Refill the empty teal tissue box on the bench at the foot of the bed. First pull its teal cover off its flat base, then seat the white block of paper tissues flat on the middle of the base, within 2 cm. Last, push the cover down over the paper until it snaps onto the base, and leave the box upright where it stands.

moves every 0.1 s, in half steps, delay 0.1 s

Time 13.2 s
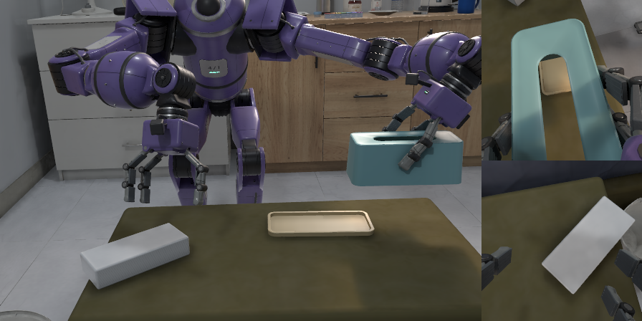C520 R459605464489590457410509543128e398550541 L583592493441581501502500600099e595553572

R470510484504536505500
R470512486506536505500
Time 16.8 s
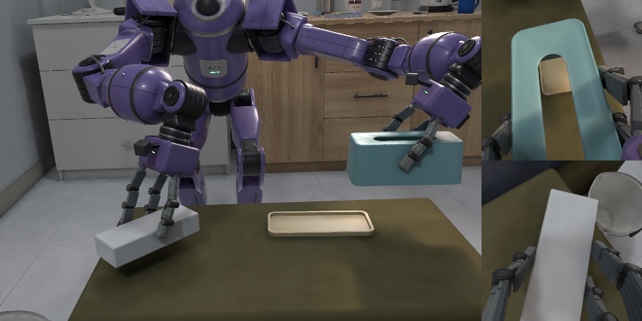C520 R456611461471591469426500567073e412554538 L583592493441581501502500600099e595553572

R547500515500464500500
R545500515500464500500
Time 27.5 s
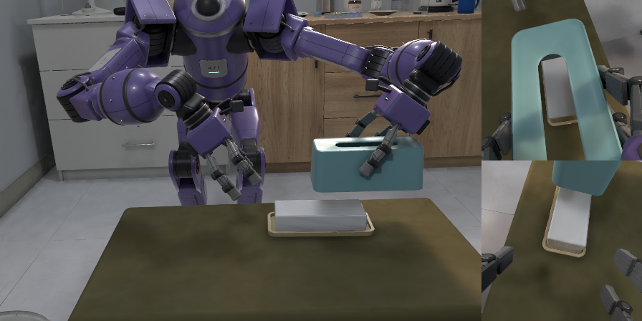C520 R498603495561579498497500400128e394568548 L558594491441581501502500600099e594560573

R466494505500500494500 L470502499
L489500499
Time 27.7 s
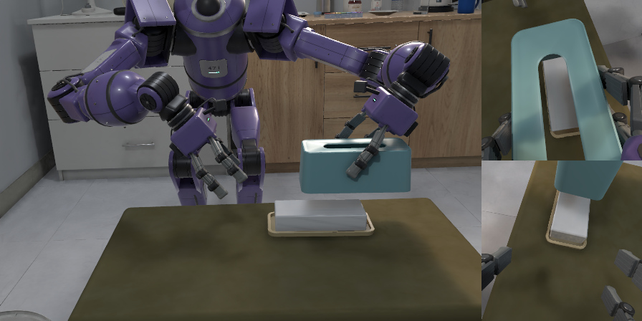C520 R494602496564577497497499400128e390569550 L554595491441581501503500600099e593561573

R498502501
hold
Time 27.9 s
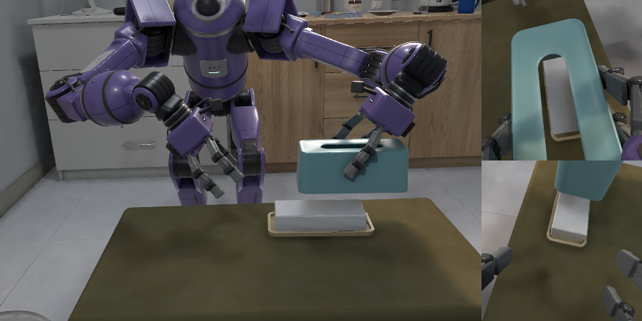C520 R493602496564577498497500400128e389569550 L554595491441580501503500600099e593561572

hold
R500500500
hold
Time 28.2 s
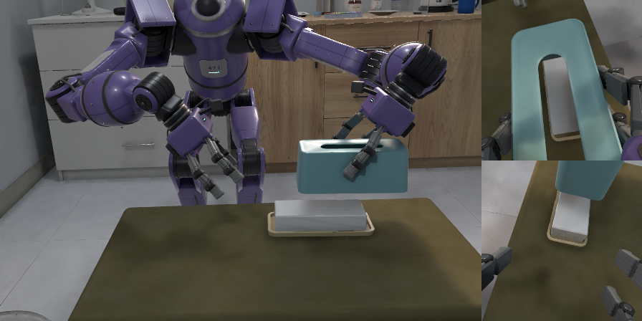C520 R493603496564577498497500400128e390569550 L554595491441580501503500600099e593561573

hold
L503500501
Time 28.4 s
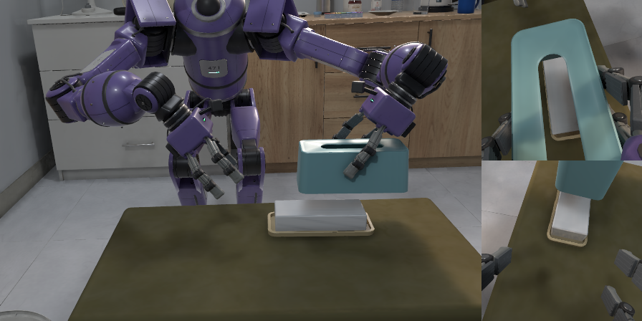C520 R493603496564577498497500400128e390569550 L554595491441580501503500600099e593561573

hold
hold
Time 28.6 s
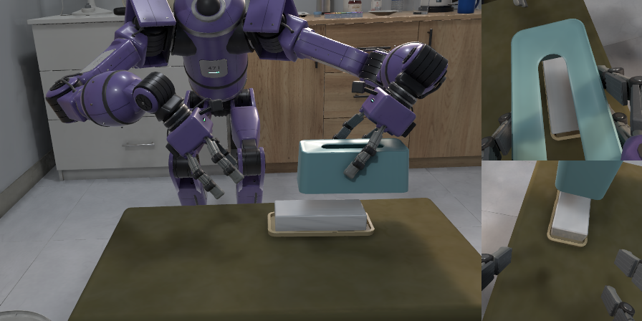C520 R493603496564577498497500400128e390569550 L555595491441580501503500600099e593561573

hold
L481504500
L460508500
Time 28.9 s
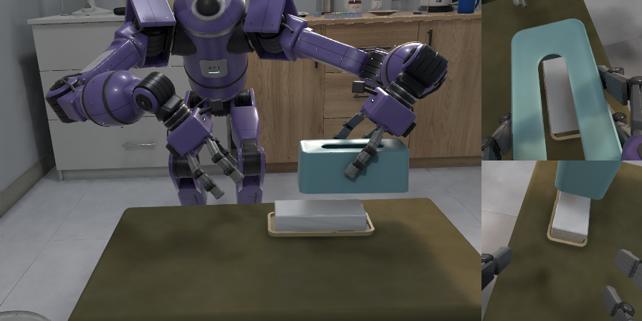C520 R493603496564577498497500400128e390569550 L554595491441580501503500600099e593562573

R500500500 L442518502
L432526503e491518497
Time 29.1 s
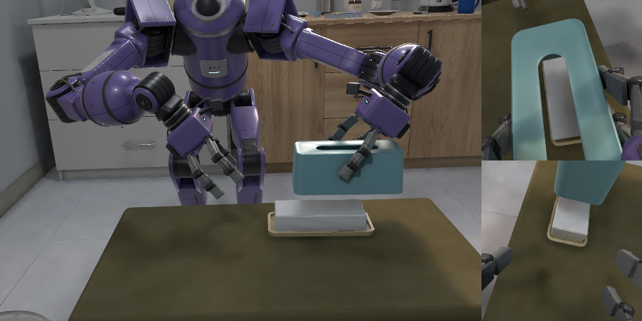C520 R493603496564577498497500400128e390569550 L549596491441581501503501600099e592564572

L442538504
L465546501501498502500
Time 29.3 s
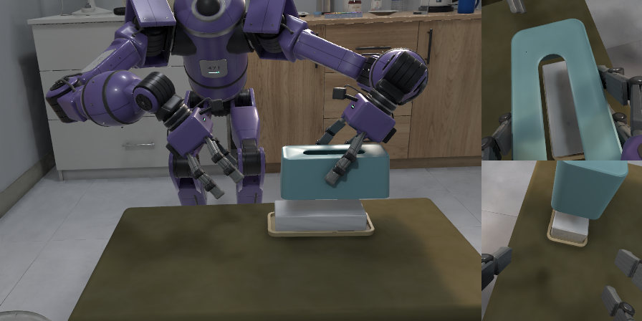C520 R493603496564577498497500400128e390569550 L541600491441581501503500600099e591566572

L484550501
R500500500 L496546499500500500500
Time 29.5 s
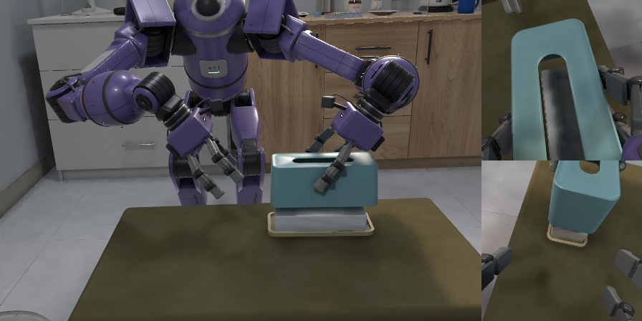C520 R493603496564577498497500400128e390569550 L539604491441580501502500600099e590568572

L500542500
L502542499
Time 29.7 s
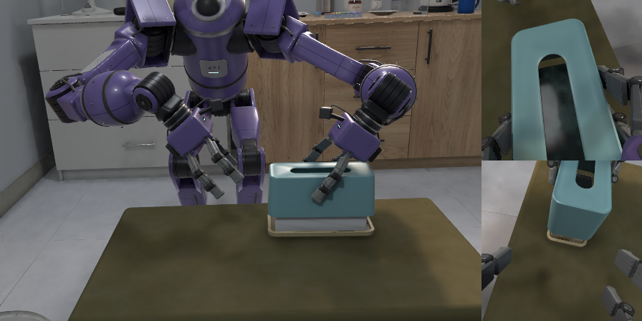C520 R493603496564577498497500400128e390569550 L538610491440580501502500600099e589571573

L503534501
L500524500
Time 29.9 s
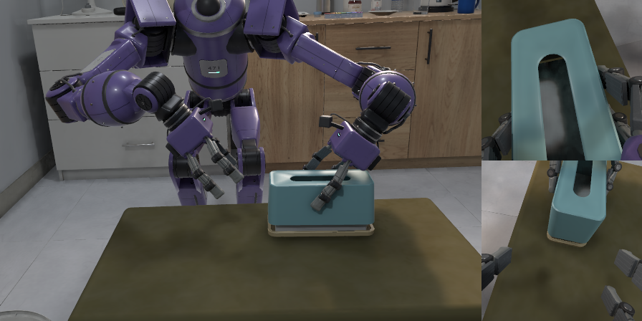C520 R493603496564577498497500400128e390569550 L538615491440580501502500600099e588573573

L500518500
L500518500
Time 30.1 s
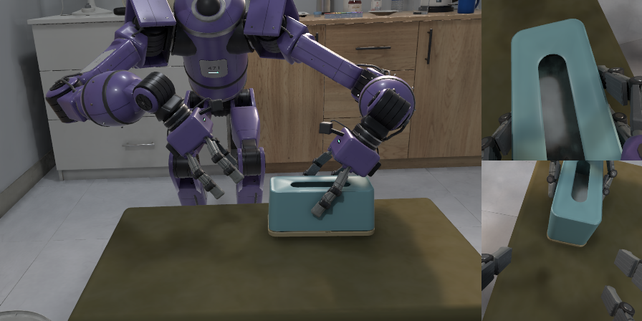C520 R493602496564577498497500400128e390569550 L538616491441580501502500600099e588573573

L500526500
L500530500
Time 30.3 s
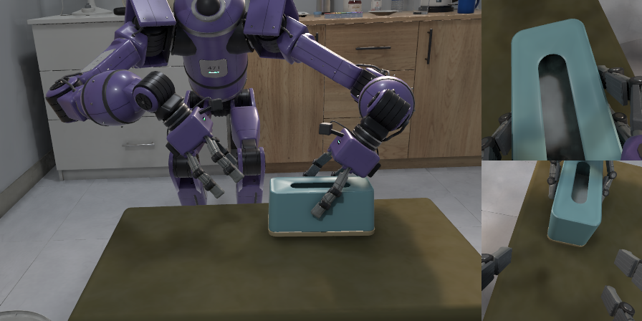C520 R493602496564577498497500400128e390569550 L538617491441580501502500600099e588573573

L497530499
L498528501
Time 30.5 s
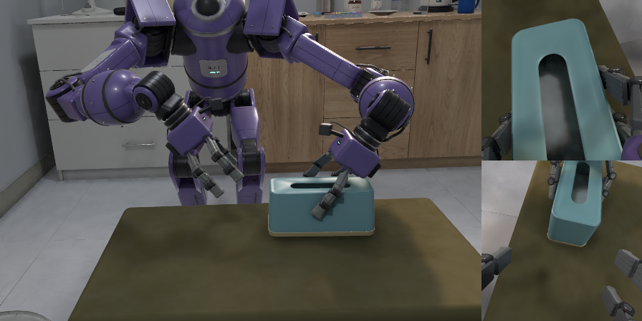C520 R493602496564577498497500400128e390569550 L538617491441581501502500600099e588573573

L498514501
L498500501
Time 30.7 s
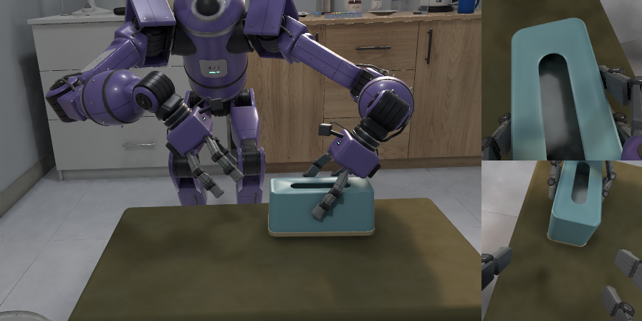C520 R493602496564577498497500400128e390569550 L538617491441581501501500600099e588573573

L498486501
L498476501
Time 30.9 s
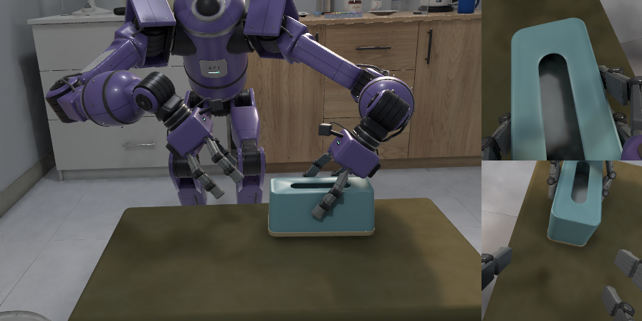C520 R493603496564577498497500400128e390569550 L538617491441581501502500600099e588573573

L499478498
hold
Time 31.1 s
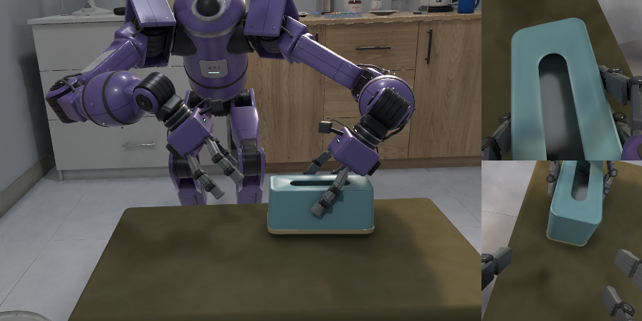C520 R493602496564577498497500400128e390569550 L538614491441580501502500600099e588572573

L500496500
hold
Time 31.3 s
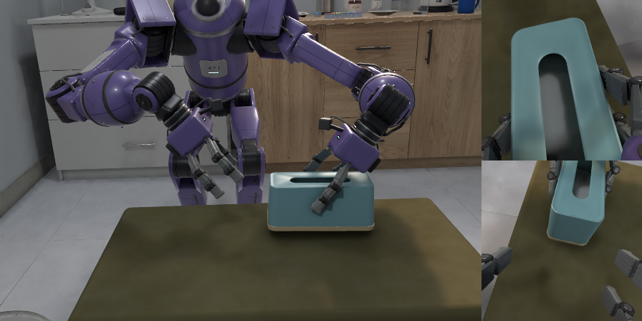C520 R493603496564577498497500400128e390569550 L538614491441580501502500600099e588572573

hold
hold
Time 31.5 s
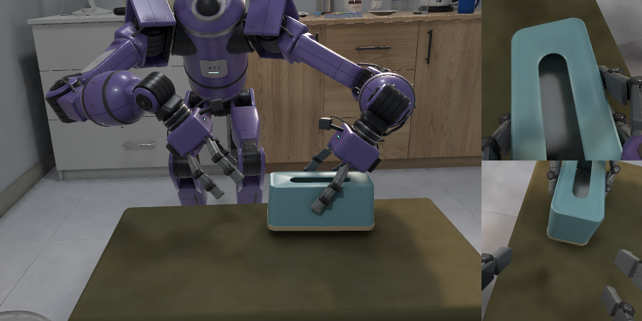C520 R493603496564577498497500400128e390569550 L538614491441580501502500600099e588572573

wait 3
L499504496500496500500
L498510494500494500500
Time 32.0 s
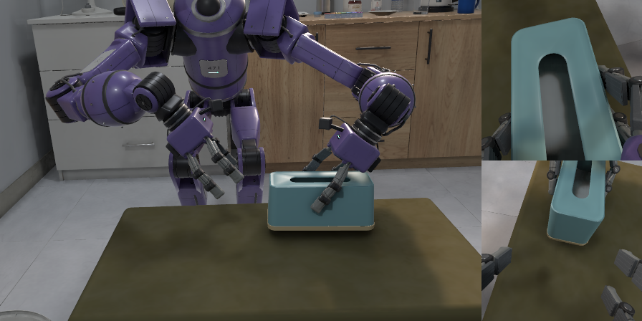C520 R493603496564577498497500400128e390569550 L538614491441580501502500600099e588572573

L498514494500494500500
L499514496500496500521
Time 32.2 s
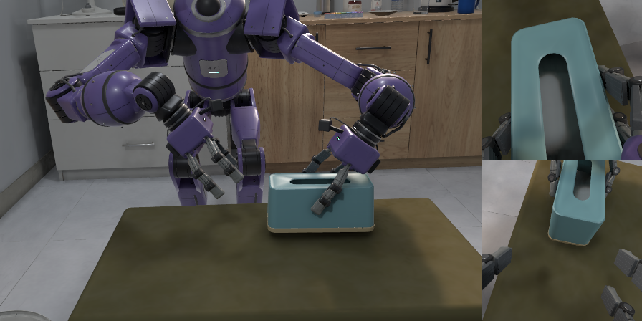C520 R493603496564577498497500400128e390569550 L538615490441580500500500600099e588573573

L500508500
hold
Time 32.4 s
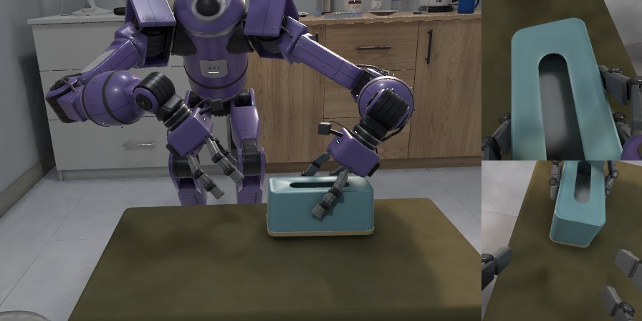C520 R493603496564577498497500400128e390569550 L537617490440580499498500600099e588574574

L502500499
hold
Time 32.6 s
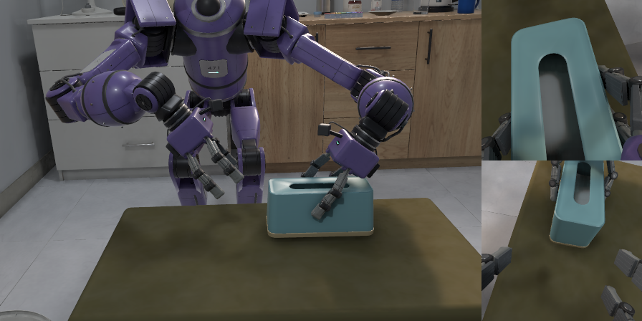C520 R493603496564577498497500400128e390569550 L538617490441580499498500600099e588574574

hold
hold
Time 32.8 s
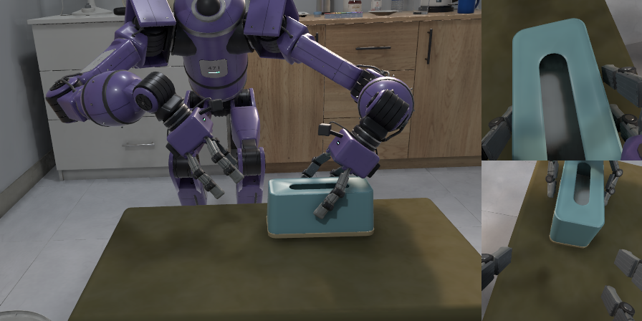C520 R493603496564577498497500400128e390569550 L538617490441580499498500600120e588574574

hold
L500498500
L506482500
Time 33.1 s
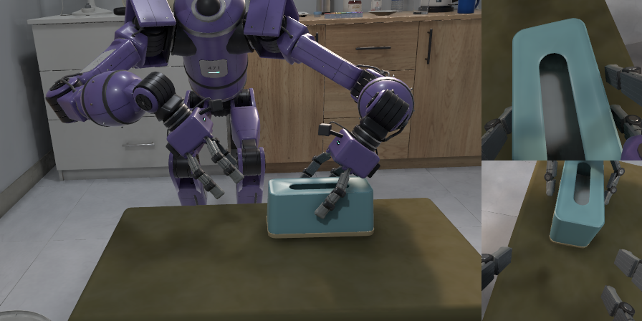C520 R493603496564577498497500400128e390569550 L538617490441580499498500600120e588574574

L513462500500500500507
L519440500
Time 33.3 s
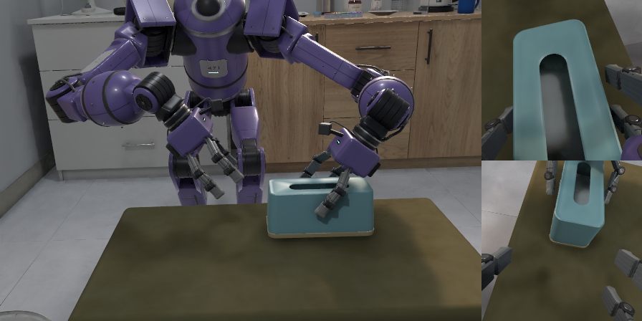C520 R493603496564577498497500400128e390569550 L539614490441580499498500600120e589572574

L525424505500500500508
L527424527
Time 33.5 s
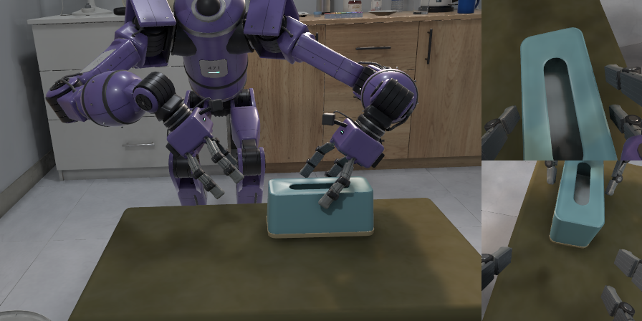C520 R493603496564577498497500400128e390569550 L541607490441580499498500600122e591568574

L526434550e546460540
L525452566e551466555
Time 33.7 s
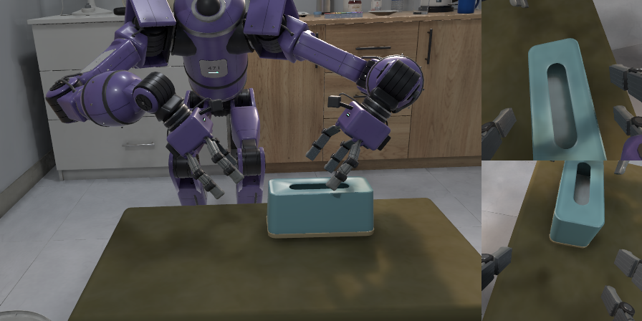C520 R493603496564577498497500400128e390569550 L544599494441581498498500600128e596564578

L520464571
L514478558
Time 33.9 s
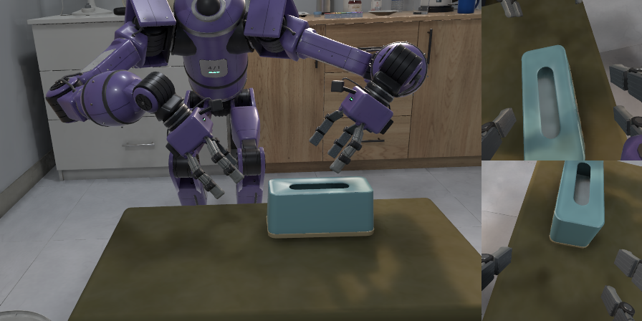C520 R493602496564577498497500400128e390569550 L546594499441581498497501600128e599562581

L508484539
L504494520
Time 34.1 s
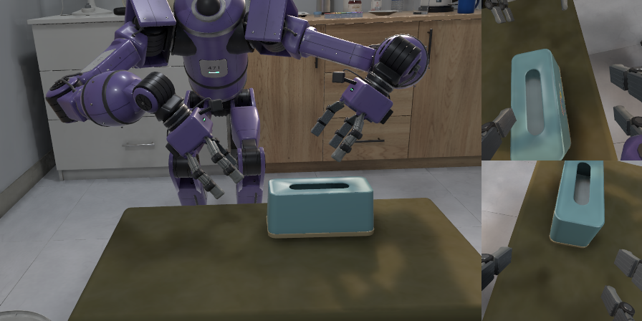C520 R493602496564577498497500400128e390569550 L548591507441581498497501600128e604559589

hold
hold
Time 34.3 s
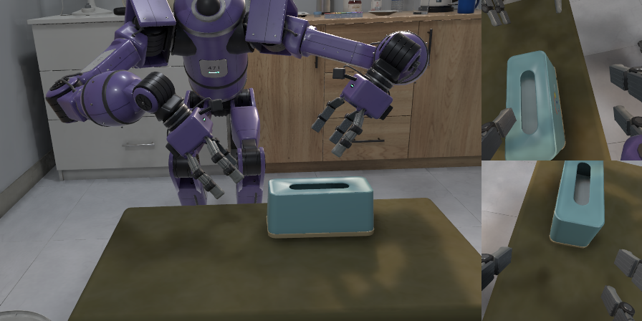C520 R493603496564577498497500400128e390569550 L548590509441581498498500600128e604559590

L500500500
hold
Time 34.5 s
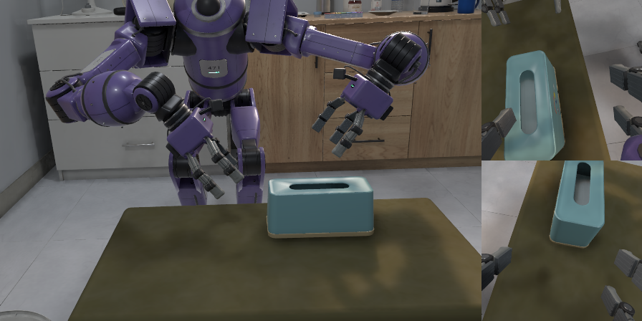C520 R493603496564577498497500400128e390569550 L548591509441580498498500600128e604559590

R500500500
hold
